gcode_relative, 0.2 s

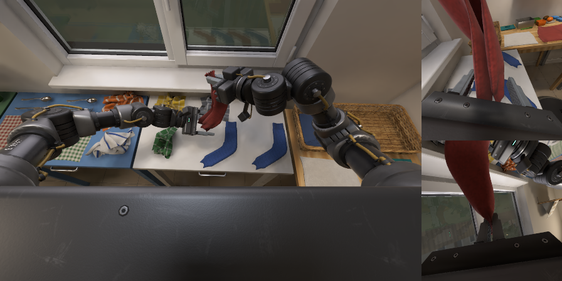R 513 -3 1213, 66 62 -42, -69 73 0, 5. L 488 -5 980, 5 -92 -38, -93 9 -37, 70. Base. Head 0 64. Camera 112 0 1605, 43 0 -90, 0 -100 0

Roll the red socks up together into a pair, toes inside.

T1 G91 G1 X0.0 Y0.0 Z0.0 A0.0 B0.0 C0.0 S4.8
T2 G91 G1 X0.2 Y0.2 Z-0.4 A-0.2 B0.0 C0.0 S66.5
